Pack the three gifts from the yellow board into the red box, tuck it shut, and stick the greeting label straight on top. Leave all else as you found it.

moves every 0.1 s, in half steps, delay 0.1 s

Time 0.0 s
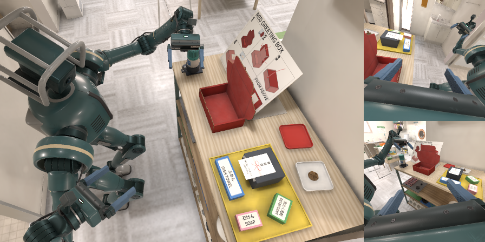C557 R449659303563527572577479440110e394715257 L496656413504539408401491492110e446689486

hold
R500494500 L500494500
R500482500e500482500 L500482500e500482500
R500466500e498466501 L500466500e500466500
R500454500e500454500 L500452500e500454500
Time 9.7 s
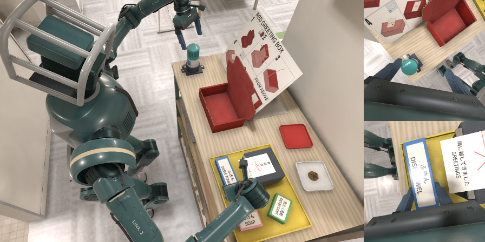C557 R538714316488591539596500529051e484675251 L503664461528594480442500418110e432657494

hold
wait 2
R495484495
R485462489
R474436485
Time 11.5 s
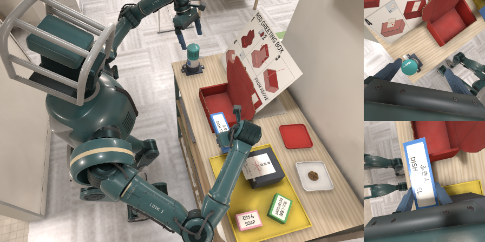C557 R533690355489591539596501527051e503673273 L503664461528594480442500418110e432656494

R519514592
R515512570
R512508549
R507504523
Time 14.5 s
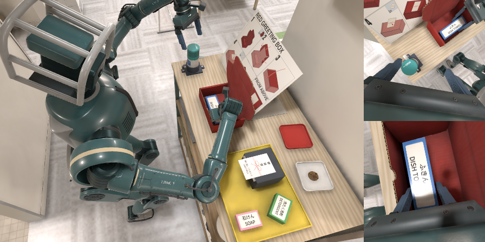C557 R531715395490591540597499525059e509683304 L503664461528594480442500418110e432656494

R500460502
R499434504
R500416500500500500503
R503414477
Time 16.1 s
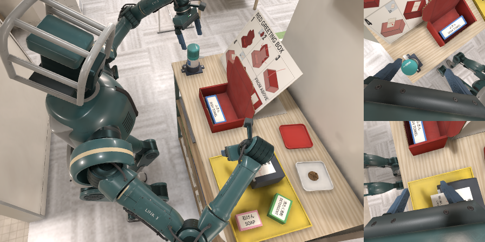C557 R541689336491590542597499522084e497672263 L503664461528594480442500419110e431656494

R517496396500502500504
R515498397
R515500397498502500504
R515502397
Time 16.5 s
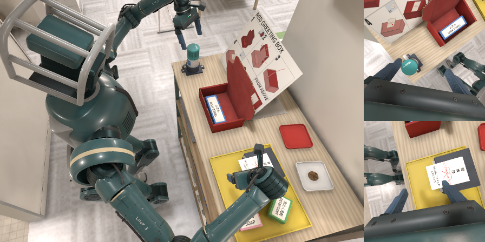C557 R544689313491590542598499521092e489669254 L503664461528594480442500419110e431656494

R518506398500502500503
R518510398
R516512399500502500504
R515512403
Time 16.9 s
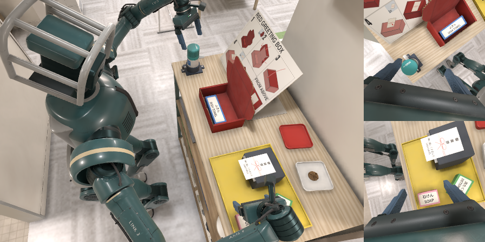C557 R548690291491590543598500520099e484666249 L503664461528594480442500419110e431656494

R514512411
R510510430
R507506456
R504502479
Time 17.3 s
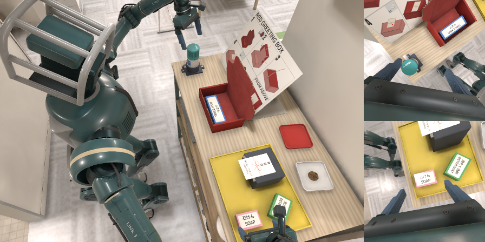C557 R550692277491590544598500520099e483665248 L503664461528594480442500419110e431656494

hold
hold
R500500500
R500504502
R500516508
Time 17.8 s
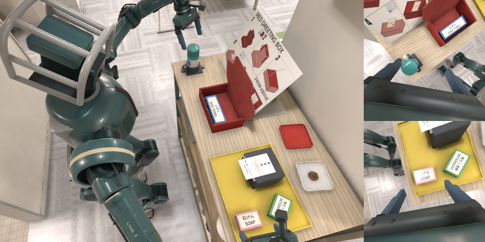C557 R550692275491590543598500520099e483665248 L503664461528594480442500418110e431656494

R498534519500498500500
R496554527
R495566534500496500500
R495564534
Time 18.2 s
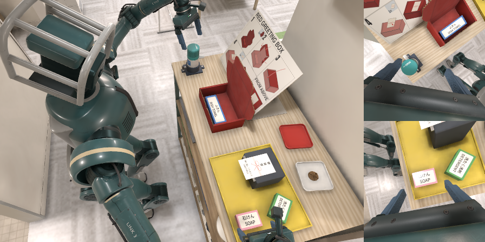C557 R550699279491590543598500521099e482667247 L503664461528594480442500419110e432656494

R496556529
R496542519
R497530513
R499514506
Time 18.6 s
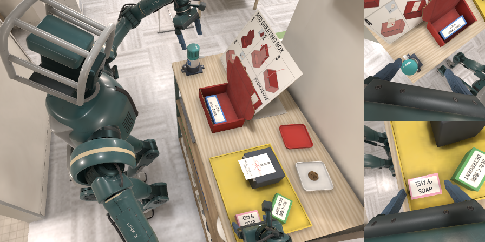C557 R549711285491590543597500522099e480671247 L503664461528594480442500419110e432656494

hold
hold
R500500500500500500469
hold
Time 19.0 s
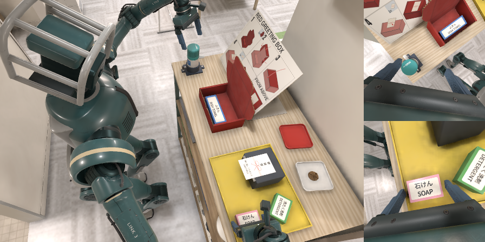C557 R549713286491590543598500522099e480671247 L503664461528594480442500419110e432656494

hold
hold
hold
hold
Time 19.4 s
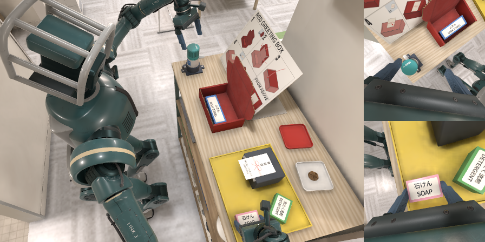C557 R549713286491590543598500522077e480671247 L503664461528594480442500419110e432656494

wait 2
R497484505
R491462508
R484434512
R477416517
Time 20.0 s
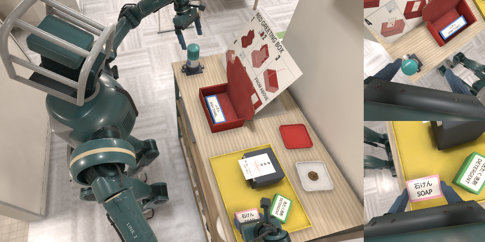C557 R547706287491590543598500522077e479669246 L503664461528594480442500418110e432656494

R475406528500502500500
R476410540500508502500
R480428561502518502500
R485452583502526502500
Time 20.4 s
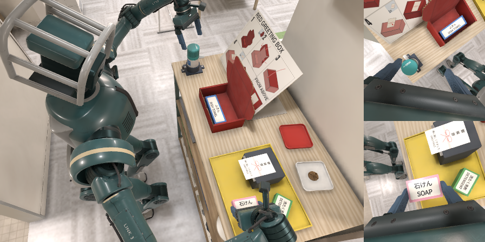C557 R543689294493590543598500517077e480666246 L503664461528594480442500418110e432656494

R491480594502532500500
R496498599502534500500
R496508599502536502500
R498508597500536502500
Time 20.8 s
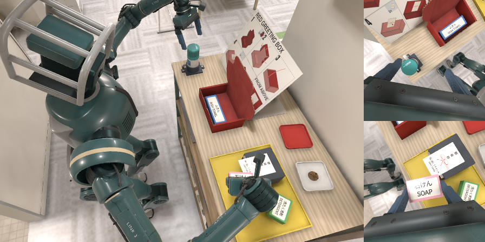C557 R540685314503590544600500494077e483667248 L503664461528594480442500419110e432656494

R498510597500536500500
R498508597502536500500
R498508597502536500500
R499508594500536500500e548508555
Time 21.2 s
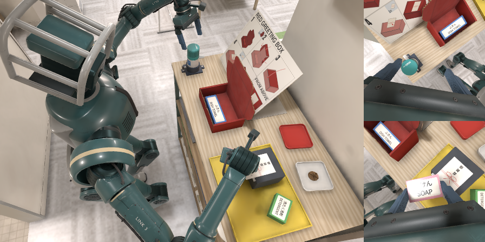C557 R540688337516590541593500464077e493671258 L503664461528594480442500418110e432656494

R498508597500538500500
R497508595502538500500
R497510595502536500500
R497510595500536502500
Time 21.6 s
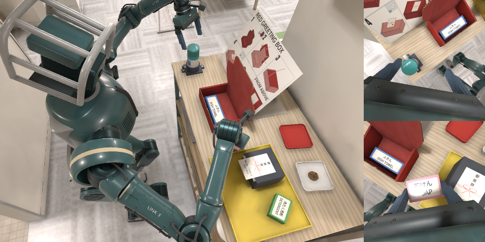C557 R539689355526590536582500443077e501672269 L503664461528594480442500418110e432657494

R497508595500536502500
R495508593500536500500
R497508593500536500500
R497508595500536500500
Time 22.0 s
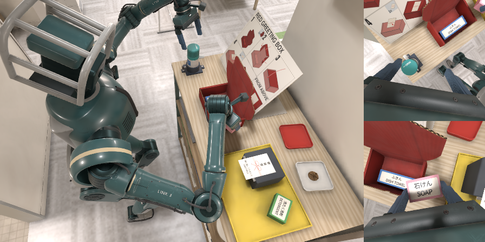C557 R538691376534590527564500423077e510673289 L503664461528594480442500418110e432656494

R497508593502536500500
R495508593502536498500
R496508589500536498500
R497508582500532500500
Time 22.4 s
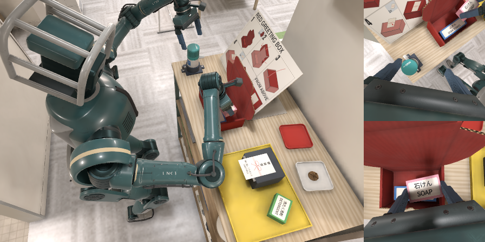C557 R537693398541590516537500407077e513671318 L503664461528594480442500418110e432656494

R497504562502524500500
R496502540502516500500
R500502518
hold
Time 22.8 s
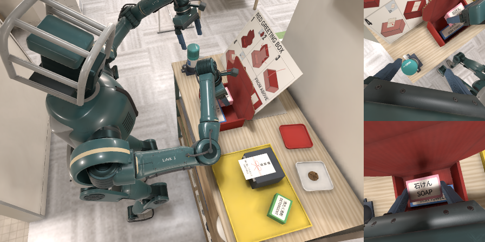C557 R537694408543590511525500403077e511669330 L503664461528594480442500419110e432657494

R500500500500500500500
hold
R500500502
R507504513
R514512526
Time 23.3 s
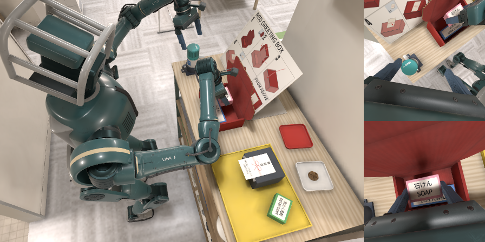C557 R537694408543590511525500403077e511669331 L503664461528594480442500419110e432657494

R518522537500500502500
R518532539
R514540526
R506546511500500500500
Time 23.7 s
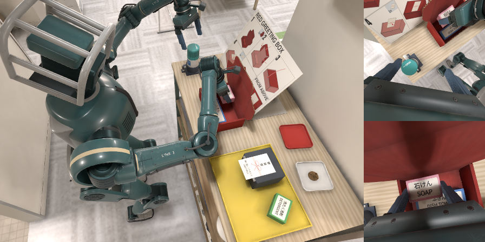C557 R540700416542590511525500403077e508670337 L503664461528594480442500418110e432657494

R501544504
R499540504
R499534506
R499530506
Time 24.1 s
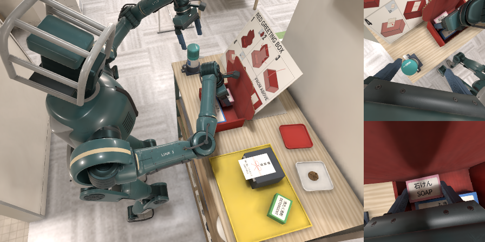C557 R541708417542590511525500403077e508673337 L503664461528594480442500419110e432657494

R499524504
R498520500
R498512500
R500504500500500500510
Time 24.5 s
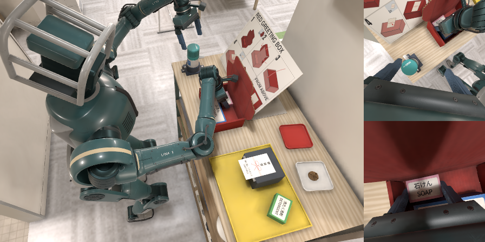C557 R541714418542590511524500403077e507676338 L503664461528594480442500419110e432656494

R500504500500500502505
hold
hold
hold
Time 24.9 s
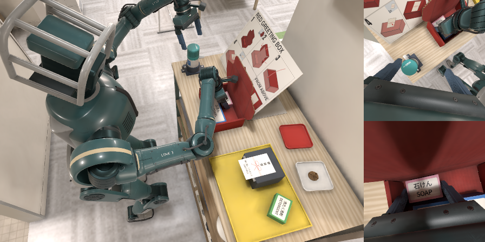C557 R541714418542590511524500403082e507676338 L503664461528594480442500419110e432657494

hold
R498482498
R495460497
R493434495
R491418488
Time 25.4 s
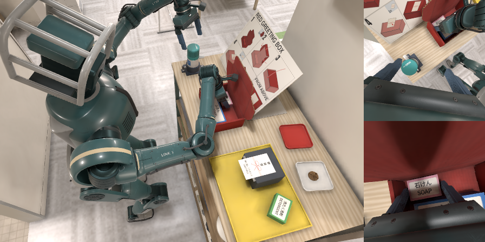C557 R540710418541590511525500403082e507674338 L503664461528594480442500419110e432657494

R491418465500504502500
R493432438500510502504
R497460415499516504500e524472428
R499486398499518504500e524470411
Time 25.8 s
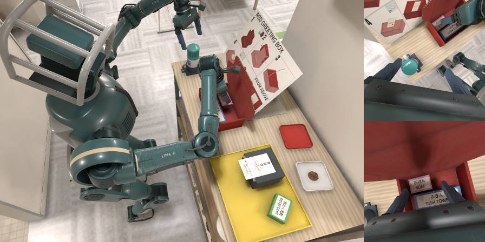C557 R538694410541591510521501402086e510668333 L503664461528594480442500419110e432657494

R502500391499518504500e520468398
R501502389499518506504e511474398
R501502389499520506500e504472399
R500502392501520506500e496470403
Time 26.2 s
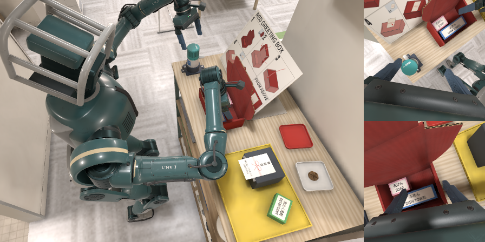C557 R539692385539592504507501400090e515660307 L503664461528594480442500419110e432657494

R500502392501520506500
R502502391499520506505
R508500392499520506500
R514498393499520506500
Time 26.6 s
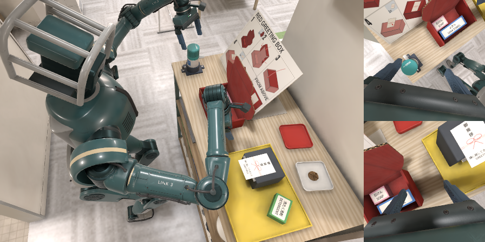C557 R539692365537593500494502400095e512658291 L503664461528594480442500419110e432657494

R523498393499520506500
R530498398499520506504
R541496402501520504500
R547494404501518504503
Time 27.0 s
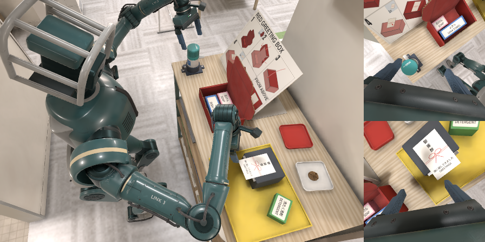C557 R545691340532595494477502403099e504659271 L503664461528594480442500419110e432657494

R554492407499518504500
R559492412499520504500
R562492414501520504500
R562492416501518504504
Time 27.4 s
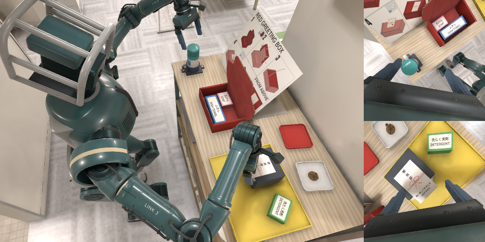C557 R556690322528596491465501406102e501658266 L503664461528594480442500419110e432657494

R559492418500516502500
R554492425500516502500
R541494442498514502500
R527496462498508500500
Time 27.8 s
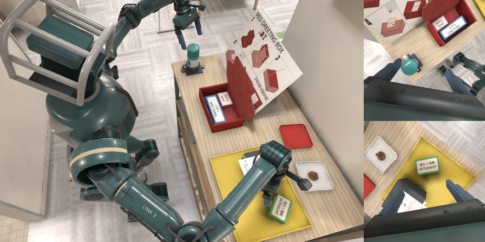C557 R568688305524596489454501411106e500657264 L503664461528594480442500418110e432657494

R513498483
R503498495500502500500
R500500500
hold
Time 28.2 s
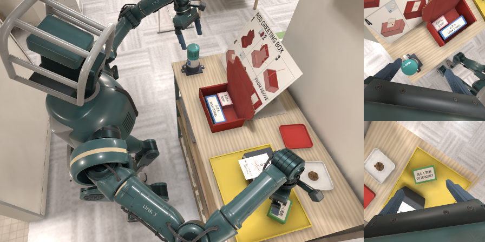C557 R572688300522597487450500413106e500656264 L503664461528594480442500419110e432657494

R502504500
R504516497
R509530496500500500497
R514550491
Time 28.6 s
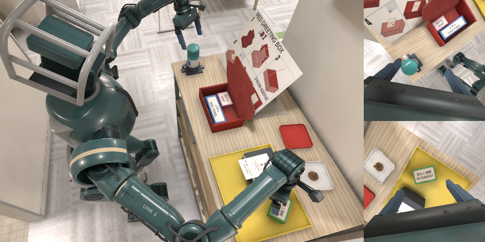C557 R572689300522597487450500413106e500657265 L503664461528594480442500419110e432657494

R518566488
R516566488
R514560491e498512498
R513548493500500498500e500512502
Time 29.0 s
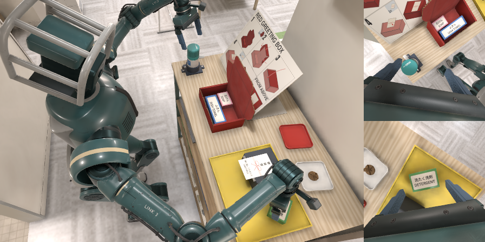C557 R576702297522597487450500413103e500661265 L503664461528594480442500419110e432657494

R509536492e498514500
R502524491497500495500e492508491
R497514486494500489500
R493504485490500484500
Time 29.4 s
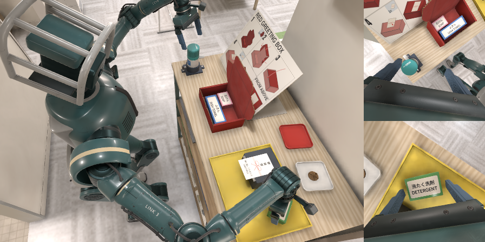C557 R577710296524596486450500413103e499663264 L503664461528594480442500419110e431656494

R491500488490500482500
R494500491490500484500
R497500495491500488500
hold
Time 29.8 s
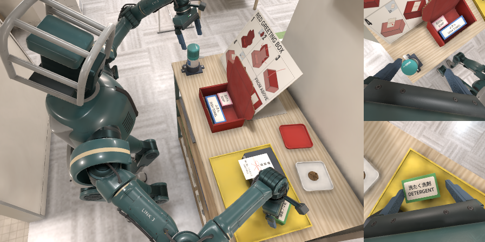C557 R576711293536591480450501413103e495664259 L503664461528594480442500419110e432656494

hold
hold
R500500500500500500472
hold
hold
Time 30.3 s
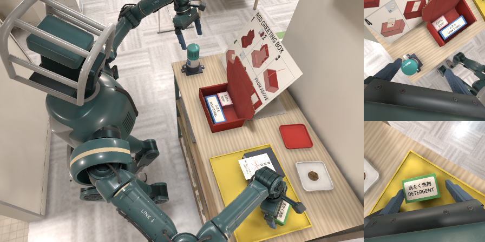C557 R576711293538590478450500413098e495664259 L503664461528594480442500419110e432657494

hold
hold
hold
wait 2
R496484503
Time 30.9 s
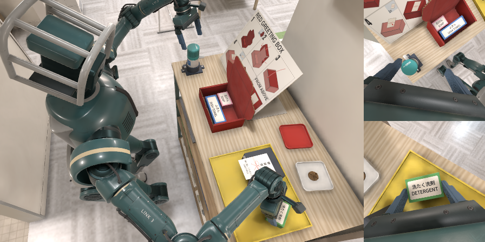C557 R576711293538590478450500413084e495664259 L503664461528594480442500419110e432657494

R491462506
R482432514
R477412519
R474404530500498500500
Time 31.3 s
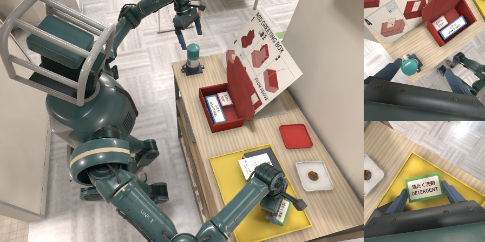C557 R574703294538590478450500413084e495662258 L503664461528594480442500419110e432657494

R468408543500494500500
R462430565500488500500
R461456586500482502500
R462484600500478502500e527490531
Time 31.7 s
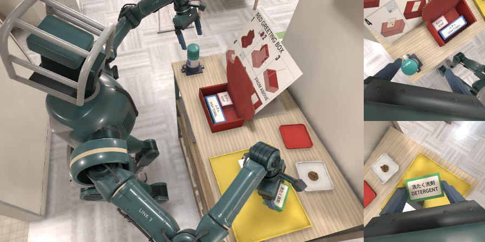C557 R567684303540590480454500411084e497657260 L503664461528594480442500419110e432656494

R465500605500476500500e528496535
R465508605500476500500e529502539
R463510606500476500500e530502545
R463508606500476500500
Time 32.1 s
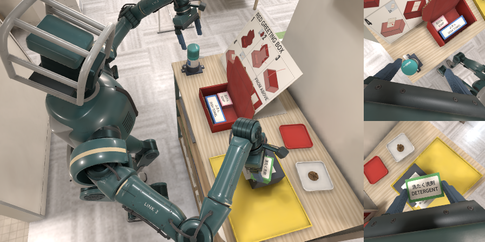C557 R558683328542590488472500404084e504656270 L503664461528594480442500419110e432656494

R465508605500476500500
R467510607500474502500
R469512609502474502500
R471512608502474500500
